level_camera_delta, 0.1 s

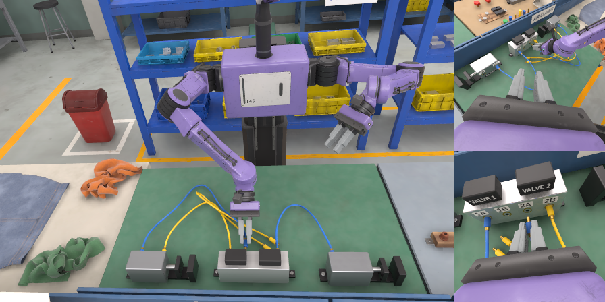R -23 909 628, -5 67 -74, -100 0 7, 12. L 263 663 774, -65 62 -45, -57 0 82, 23. Base. Camera 972, -6 64 76, 100 9 0

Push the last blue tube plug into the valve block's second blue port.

R499507490500500500488 L500500501 B500500500
